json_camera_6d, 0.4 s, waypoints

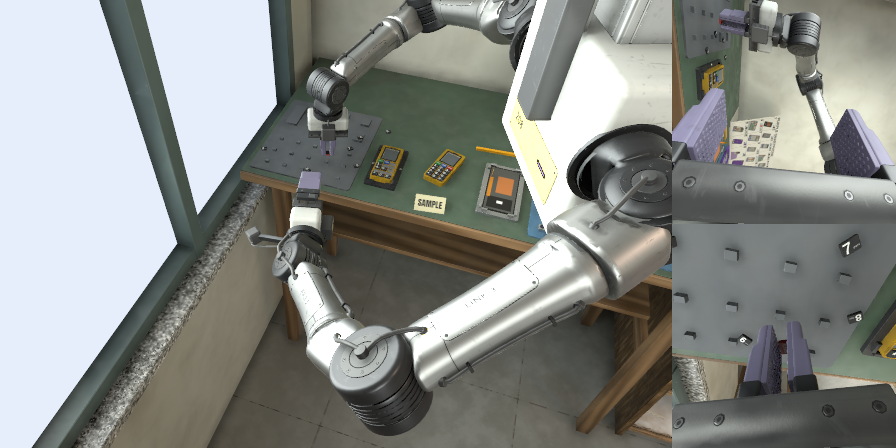R -21 -193 1345, -2 67 74, 100 -3 5, 10. L -47 -51 1047, 9 -74 67, 1 -67 -74, 94. Base. Camera 1787, 1 -67 -74
{"right": {"position": [-0.021, -0.193, 1.345], "rotation": [-0.051, -0.744, 0.666, 0.999, -0.027, 0.046], "gripper": 0.010}, "left": {"position": [-0.047, -0.051, 1.047], "rotation": [-0.996, -0.074, 0.048, 0.015, -0.672, -0.740], "gripper": 0.094}, "base": [0.000, 0.000, 0.000]}

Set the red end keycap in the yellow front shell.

{"right": {"position": [0.087, -0.182, 1.339], "rotation": [-0.758, -0.490, 0.431, 0.653, -0.557, 0.514], "gripper": 0.008}, "left": {"position": [-0.048, -0.051, 1.047], "rotation": [-0.996, -0.074, 0.047, 0.015, -0.672, -0.740], "gripper": 0.094}, "base": [0.000, 0.000, 0.000]}
